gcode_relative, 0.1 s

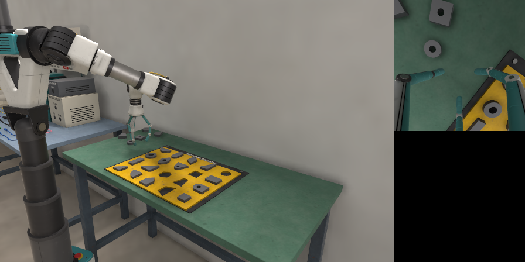R 478 -192 52, -1 0 -100, -29 -96 0, 82, tips 0 -48 199, 41 24 199, -41 24 199. Base. Camera -748 -984 572, 89 33 -31, 34 -94 0

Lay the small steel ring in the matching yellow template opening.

G91 G1 X11.6 Y16.8 Z-3.2 A0.0 B0.0 C1.1 S82.4
